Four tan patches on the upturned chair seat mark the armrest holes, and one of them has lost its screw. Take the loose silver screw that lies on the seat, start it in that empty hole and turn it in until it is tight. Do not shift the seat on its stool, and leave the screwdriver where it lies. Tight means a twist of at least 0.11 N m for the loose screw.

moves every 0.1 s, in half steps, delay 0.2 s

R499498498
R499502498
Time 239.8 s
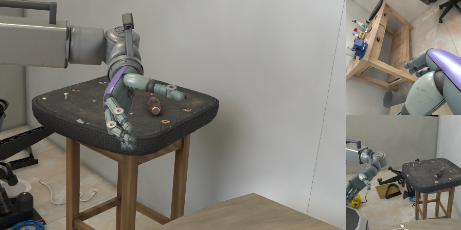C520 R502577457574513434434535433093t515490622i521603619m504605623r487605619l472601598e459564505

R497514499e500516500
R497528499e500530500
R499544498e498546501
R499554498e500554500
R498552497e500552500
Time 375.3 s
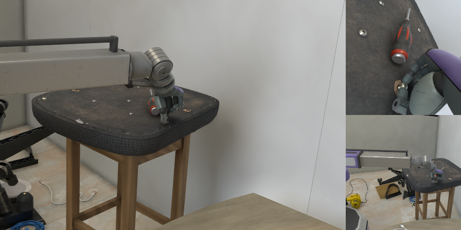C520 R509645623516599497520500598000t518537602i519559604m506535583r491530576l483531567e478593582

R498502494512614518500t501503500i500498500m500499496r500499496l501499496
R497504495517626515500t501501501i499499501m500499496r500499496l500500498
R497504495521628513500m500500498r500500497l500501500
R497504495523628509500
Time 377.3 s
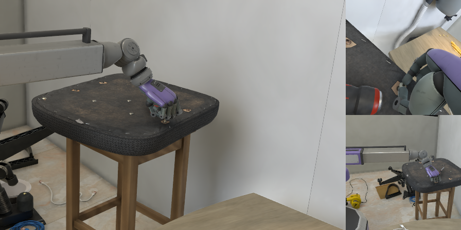C520 R508644622501599512599500487000t518537603i519558603m507534578r492530571l482531563e461594599

R502498499477376491500i499506502m500501505r500501503l500501502
R503496501479372487500i499505501m500501506l500501502
R503496501484372484500i500501501m500501505r500501504l500501505
R501498502488376482500i500499500m500501503r499501504
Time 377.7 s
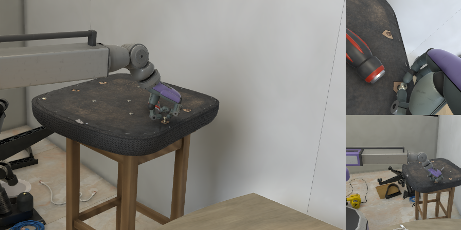C520 R508645622501600498584500554002t518532604i518564605m507534581r492530573l482532564e468593588

R498500501493394483500m500501503l500500505
R500502500497418485500l500500502
R500500500499450491500l500500502
hold
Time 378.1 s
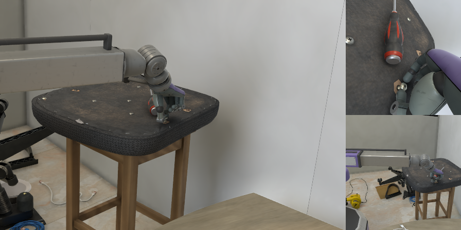C520 R509645623516599496523500597003t518531604i518564605m507536586r491531578l482532569e479593582

hold
R497498499501500502500
hold
R499498498
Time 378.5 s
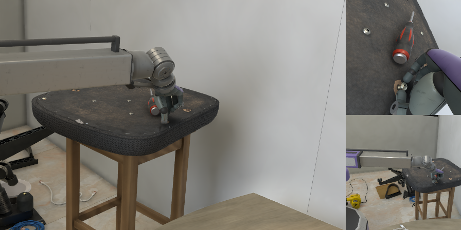C520 R509645623519598498508500600003t518532604i518564605m507536587r491531578l482532570e481593581

Rt500504499i501497499
R499498498500502500500t500505500i501495499
hold
R497498499500504500500i500498500
R499498498501508502500t500499499i500498499
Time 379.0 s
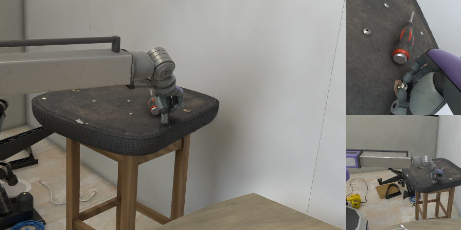C520 R509645623518598498508500600000t518535604i519561604m507536587r491531578l482532570e481594581

R499498498501512502500t500503497i500495497m500499497r501499496l501500498
R499498498501522504500t501507495i502491495m500498496l502499496
R499498498502534506500i502491495m500498496r500499496
R498498497505560511500t501508496i502491495m500498496r500499496l502499496
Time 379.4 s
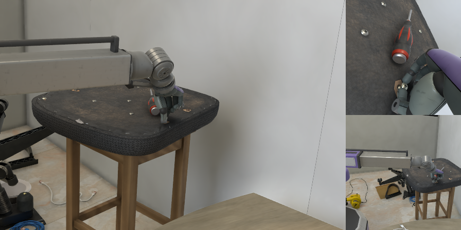C520 R509645623517598498515500599000t518536603i519559604m507535585r491531577l482532569e479594582

R499502496508592516500t501505499i501494498m500498496r500499496l501499496
R498502494512616518500t501502501i500498501m500499496r500499496
R498502494516626516500r500499496l500500498
R497504495521628513500i499498500m500501498r500500497l500501500
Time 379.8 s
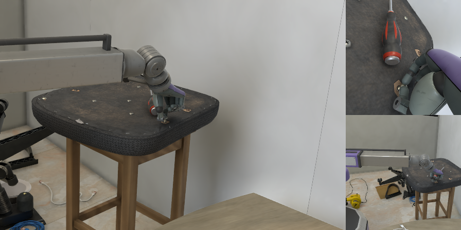C520 R509645623506600496558500582000t517538602i520556602m507533580r492530573l484530563e471593585

R497506495522626507500
R496506493524626503500
R496506493523626499500
R494506494518602495500m500500501r499500500l500500502
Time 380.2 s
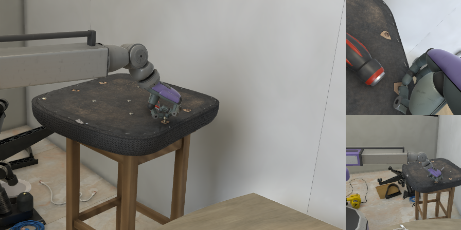C520 R508644623499600509599500511000t518539603i519557603m507533578r492529571l483531562e462594596

R495504496509558496500
R497504495
hold
hold
